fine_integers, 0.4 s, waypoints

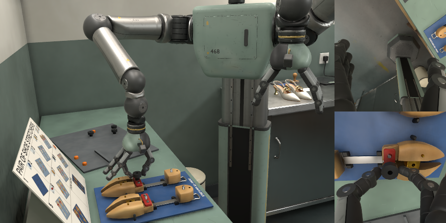R 490 -211 921, 5 -3 -100, 76 -65 6, 27, tips 0 -23 145, 23 100 131, 0 21 147, -23 101 131. L 498 256 1207, 0 0 -100, 0 -100 0, 126, tips 0 76 145, 23 -74 147, 0 -74 147, -23 -74 147. Base. Camera 1325 354 1429, -85 -45 -29, -45 89 -4
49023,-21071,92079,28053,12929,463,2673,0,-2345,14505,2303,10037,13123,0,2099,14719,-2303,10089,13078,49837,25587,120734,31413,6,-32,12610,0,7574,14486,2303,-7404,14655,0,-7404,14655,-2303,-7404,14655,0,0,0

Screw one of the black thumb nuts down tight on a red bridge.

49026,-21056,92018,28776,11201,372,829,0,-336,13629,2303,9402,13646,0,-1107,13107,-2303,9419,13630,49830,25611,120726,31414,6,-16,12610,0,7574,14486,2303,-7404,14655,0,-7404,14655,-2303,-7404,14655,9,8,4
